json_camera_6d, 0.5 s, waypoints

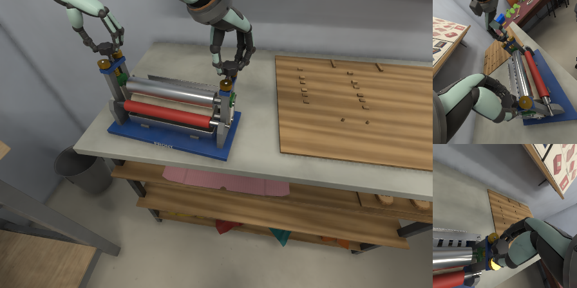R 25 -152 384, -3 63 78, 83 -42 37, 29, tips 10 18 104, 18 60 105, 3 60 105. L -244 -212 431, -3 60 80, -99 12 -12, 29, tips 13 -20 104, 18 -61 105, 4 -62 105. Base. Head 0 34. Camera 402, 0 -62 -78
{"right": {"position": [0.025, -0.152, 0.384], "rotation": [-0.561, -0.652, 0.510, 0.827, -0.422, 0.371], "gripper": 0.029, "thumb": [0.010, 0.018, 0.104], "index": [0.018, 0.060, 0.105], "middle": [0.003, 0.060, 0.105]}, "left": {"position": [-0.244, -0.212, 0.431], "rotation": [0.164, 0.792, -0.588, -0.986, 0.117, -0.118], "gripper": 0.029, "thumb": [0.013, -0.020, 0.104], "index": [0.018, -0.061, 0.105], "middle": [0.004, -0.062, 0.105]}, "base": [0.000, 0.000, 0.000], "head": [0.000, 0.601]}

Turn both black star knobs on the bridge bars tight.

{"right": {"position": [0.023, -0.153, 0.385], "rotation": [-0.636, -0.607, 0.477, 0.771, -0.480, 0.418], "gripper": 0.031, "thumb": [0.011, 0.017, 0.104], "index": [0.018, 0.061, 0.105], "middle": [0.003, 0.061, 0.105]}, "left": {"position": [-0.245, -0.212, 0.430], "rotation": [0.249, 0.778, -0.577, -0.968, 0.183, -0.171], "gripper": 0.031, "thumb": [0.013, -0.019, 0.104], "index": [0.018, -0.063, 0.105], "middle": [0.004, -0.063, 0.105]}, "base": [0.000, 0.000, 0.000], "head": [0.001, 0.601]}
